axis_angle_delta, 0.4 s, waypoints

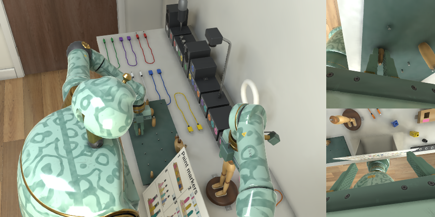R 411 -131 455, 0 0 -100, 0 -100 0, 110. L 309 428 24, -2 -26 -97, 100 -7 0, 12. Base. Camera 1 -618 1322, 26 64 -72, 94 -33 4

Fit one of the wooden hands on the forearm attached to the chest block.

right position: 0.0 0.0 0.0
left position: 0.6 -1.2 3.5; rotation: 0.98 -0.22 0.02 1.6; gripper: 0.0
base: 0.0 0.0 0.0
